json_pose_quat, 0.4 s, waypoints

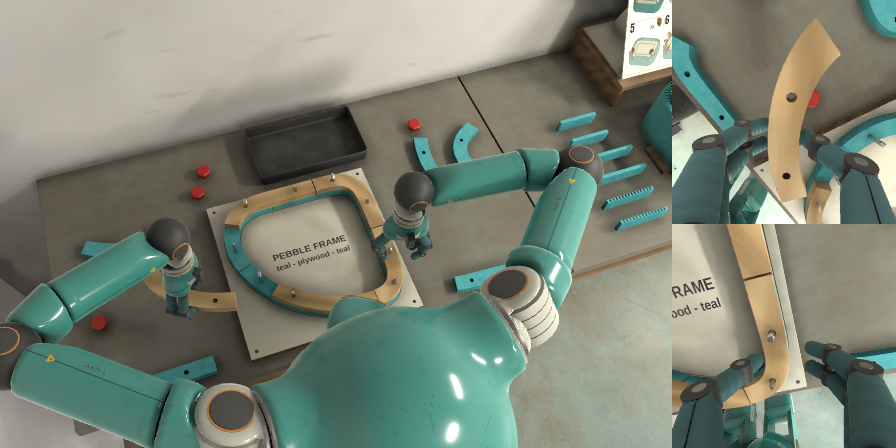R 321 -217 91, 1 -2 -100, -26 -97 1, 45, tips 0 -32 145, 12 31 147, -12 30 147. L 384 219 115, 0 -1 -100, 79 -61 0, 29, tips 0 24 145, 12 -23 146, -12 -23 146. Base. Camera -213 230 1325, 45 -24 -86, -42 -91 4
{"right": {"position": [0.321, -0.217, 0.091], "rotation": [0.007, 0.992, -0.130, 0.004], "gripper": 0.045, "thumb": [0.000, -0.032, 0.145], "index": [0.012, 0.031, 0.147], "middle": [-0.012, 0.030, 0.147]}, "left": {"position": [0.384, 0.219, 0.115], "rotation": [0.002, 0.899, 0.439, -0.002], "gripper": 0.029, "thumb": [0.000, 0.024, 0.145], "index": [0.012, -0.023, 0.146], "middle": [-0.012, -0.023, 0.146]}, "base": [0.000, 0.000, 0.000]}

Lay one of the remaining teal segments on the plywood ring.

{"right": {"position": [0.292, -0.303, 0.111], "rotation": [0.005, 0.925, -0.379, 0.004], "gripper": 0.048, "thumb": [0.000, -0.033, 0.145], "index": [0.012, 0.033, 0.147], "middle": [-0.012, 0.032, 0.146]}, "left": {"position": [0.428, 0.122, 0.115], "rotation": [0.003, 0.979, 0.202, 0.000], "gripper": 0.015, "thumb": [0.000, 0.012, 0.141], "index": [0.012, -0.013, 0.143], "middle": [-0.012, -0.014, 0.143]}, "base": [0.000, 0.000, 0.001]}
